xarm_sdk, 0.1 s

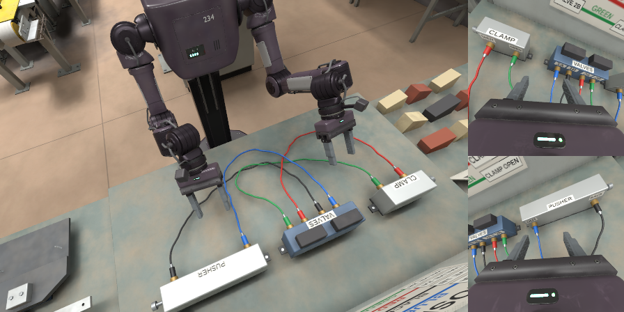R 642 -169 175, 67 1 -74, -20 -96 -19, 70. L 643 239 175, 67 0 -74, 19 -97 17, 70. Base. Camera 893 -139 783, -53 12 -84, 37 92 -10
right.set_servo_cartesian([641.9, -169.0, 175.4, -165.8, -40.0, -20.8])
right.set_gripper_position(544)
left.set_servo_cartesian([642.8, 239.1, 175.1, 166.9, -40.6, 19.7])
left.set_gripper_position(541)
base.move(0.0, 0.0, 0.0)

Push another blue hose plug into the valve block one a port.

right.set_servo_cartesian([633.5, -180.5, 187.6, -164.6, -40.7, -24.3])
left.set_servo_cartesian([634.1, 248.6, 186.6, 164.5, -40.8, 24.0])
base.move(-0.2, 0.0, 0.0)
